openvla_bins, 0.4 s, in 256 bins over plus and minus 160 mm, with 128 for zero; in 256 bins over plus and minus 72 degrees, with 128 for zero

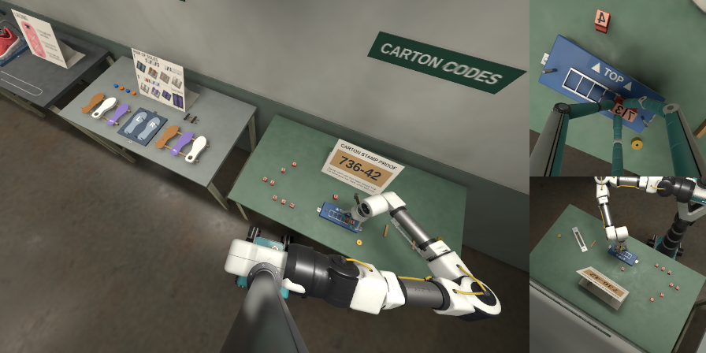R 458 237 1050, 5 40 91, 90 37 -21, 18, tips 0 -13 198, 14 8 199, -15 8 199. Base. Camera 1121, -1 -38 -93

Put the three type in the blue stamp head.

128 128 128 128 128 128 34 128 125 128 134 130 128 122 130 128 128 128 128
